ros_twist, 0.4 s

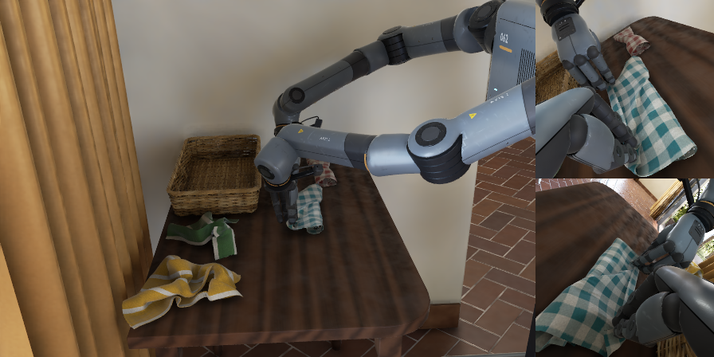R 573 -259 40, 5 0 -100, 8 100 0, 0, tips 16 41 124, 24 49 124, 6 51 126, -13 48 121. L 580 -107 35, -13 0 -99, -3 100 1, 0, tips 16 -37 124, 24 -50 125, 6 -48 125, -13 -47 121. Base. Camera 647 1064 648, -1 -92 -40, -100 3 -4

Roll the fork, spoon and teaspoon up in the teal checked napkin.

right_twist: {linear: {x: 0.017, y: -0.015, z: 0.000}, angular: {x: 0.00, y: -0.18, z: 0.01}}
right_gripper: {position: 0.000}
right_thumb: {thumb_x: 0.000, thumb_y: 0.000, thumb_z: 0.000}
right_index: {index_x: 0.000, index_y: 0.000, index_z: 0.000}
right_middle: {middle_x: 0.000, middle_y: 0.000, middle_z: 0.000}
right_ring: {ring_x: 0.000, ring_y: 0.000, ring_z: 0.000}
left_twist: {linear: {x: 0.006, y: -0.009, z: -0.001}, angular: {x: 0.00, y: 0.00, z: 0.00}}
left_gripper: {position: 0.000}
left_thumb: {thumb_x: 0.000, thumb_y: 0.000, thumb_z: 0.000}
left_index: {index_x: 0.000, index_y: 0.000, index_z: 0.000}
left_middle: {middle_x: 0.000, middle_y: 0.000, middle_z: 0.000}
left_ring: {ring_x: 0.000, ring_y: 0.000, ring_z: 0.000}
cmd_vel: {linear: {x: 0.000, y: 0.000}, angular: {z: 0.000}}
